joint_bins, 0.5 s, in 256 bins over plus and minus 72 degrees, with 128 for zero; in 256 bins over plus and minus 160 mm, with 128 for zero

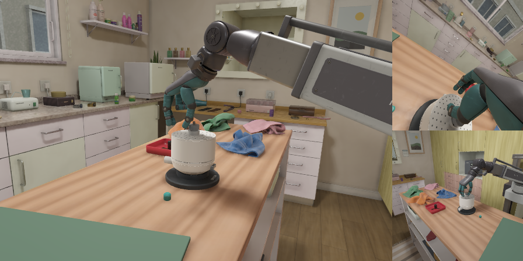R joints 17 108 83 3 -70 -5, 676 -166 156, 1 -1 -100, 98 -22 1, 33, tips 17 25 122, 23 72 123, 7 72 122, -8 31 78, -18 32 69. Torso joints 554. Base. Camera 367 434 284, 39 -90 -22, -92 -40 3

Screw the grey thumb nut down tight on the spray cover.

135 127 140 133 128 121 94 127 126 128 128 128 128 128 128 128 128 128 128 128 128 128 128 128 128 128
